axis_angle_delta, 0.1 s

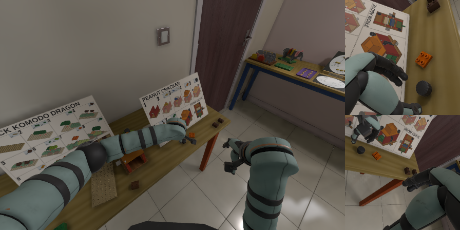R 360 -189 971, -3 0 -100, 100 0 -3, 81, tips 13 -10 103, 18 89 104, 3 90 105. L 535 -30 843, 0 0 -100, -97 24 1, 40, tips 12 -13 104, 18 -66 105, 3 -66 105. Base. Head 2 40. Camera 120 3 1417, 71 3 -70, 4 -100 0

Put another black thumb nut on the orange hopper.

right position: 0.0 0.0 0.0
left position: 0.8 -1.0 -2.1; rotation: 0.04 -1.00 -0.07 0.4; gripper: 4.1; thumb: 0.0 0.0 0.0; index: 0.0 0.0 0.0; middle: 0.0 0.0 0.0
base: 0.0 0.0 0.0
